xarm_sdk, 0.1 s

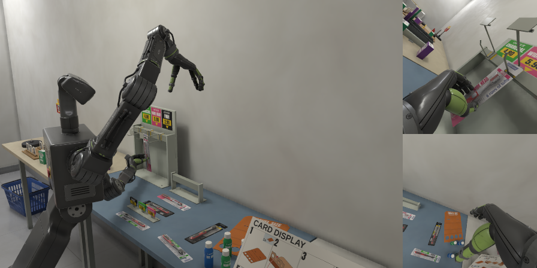R 440 -118 651, 0 0 -100, 100 0 0, 96, tips 15 -12 123, 21 106 124, 4 106 125, -13 107 122, -28 104 102. L 506 630 144, 96 27 7, 27 -95 -12, 29, tips 16 -25 125, 21 -69 126, 4 -68 125, -12 -69 121, -27 -70 109. Base. Camera -167 -1473 863, 43 86 -26, 89 -45 -1
right.set_servo_cartesian([440.1, -118.1, 651.2, -179.8, 0.0, 89.9])
right.set_gripper_position(850)
right.move_thumb(14.9, -12.0, 123.1)
right.move_index(21.1, 105.6, 124.2)
right.move_middle(3.9, 106.3, 125.3)
right.move_ring(-12.6, 106.7, 121.6)
right.move_little(-28.2, 104.3, 102.2)
left.set_servo_cartesian([505.7, 629.6, 143.5, -61.6, -81.9, -102.6])
left.set_gripper_position(255)
left.move_thumb(15.6, -24.8, 124.9)
left.move_index(21.4, -68.8, 125.8)
left.move_middle(4.5, -68.3, 125.5)
left.move_ring(-12.3, -68.9, 121.2)
left.move_little(-27.3, -70.4, 109.3)
base.move(0.0, 0.0, 0.0)

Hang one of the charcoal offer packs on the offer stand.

right.set_servo_cartesian([440.2, -118.2, 651.2, -179.8, -0.1, 89.9])
left.set_servo_cartesian([503.2, 629.0, 143.6, -61.5, -82.0, -102.6])
left.set_gripper_position(256)
left.move_thumb(15.5, -24.9, 124.9)
left.move_index(21.4, -68.7, 125.8)
left.move_middle(4.5, -67.7, 125.5)
left.move_ring(-12.3, -68.9, 121.1)
left.move_little(-27.3, -70.0, 109.3)
base.move(0.0, -0.2, 0.0)
